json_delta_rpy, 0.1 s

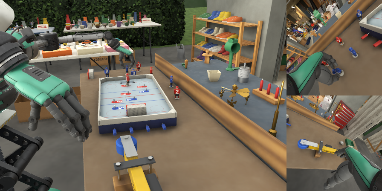R 474 -371 228, -1 1 -100, 99 -17 -1, 96, tips 15 -12 123, 21 106 124, 4 106 125, -13 107 122, -28 104 102. L 528 656 56, 0 1 -100, -99 -14 0, 23, tips 15 -28 124, 24 -66 125, 7 -66 125, -10 -40 66, -21 -39 59. Base. Camera 655 -782 468, -2 92 -39, 100 1 -3

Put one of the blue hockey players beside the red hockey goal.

{"left": {"position": {"x": 0.1, "y": -0.1, "z": -0.9}, "grip": 0.16, "thumb": {"thumb_x": -0.4, "thumb_y": -2.4, "thumb_z": 0.0}, "index": {"index_x": 0.0, "index_y": 1.8, "index_z": 0.0}, "middle": {"middle_x": 0.0, "middle_y": 2.8, "middle_z": 0.0}}}
